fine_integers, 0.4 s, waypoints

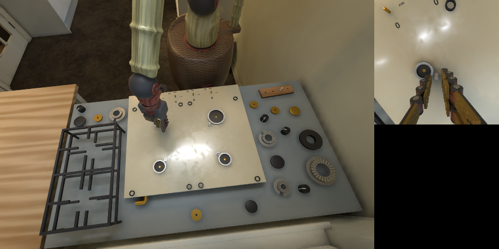R 450 -272 81, 0 0 -100, 51 86 1, 21. Base. Camera 781 -193 747, -42 5 -91, 18 98 -4
45008,-27247,8142,8299,30285,79,2054,0,0,0

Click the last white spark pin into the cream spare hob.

44976,-27012,9837,8298,30294,77,2053,6,2,1
